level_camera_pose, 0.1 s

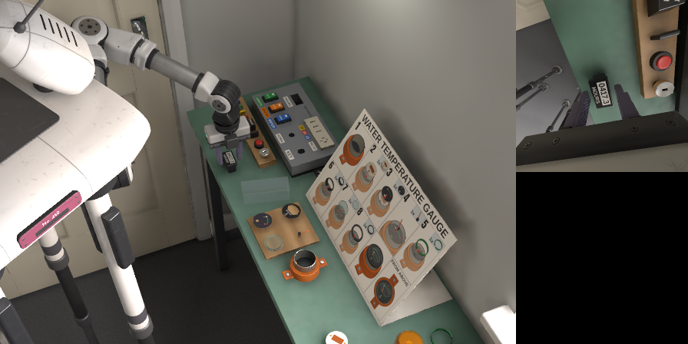R -123 1472 1326, -1 100 0, 94 1 33, 43. Base. Camera 1514, -2 76 65, 100 3 0
R469868581499600500594501533043 B500500500

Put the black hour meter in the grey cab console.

R469868582500600499594501533003
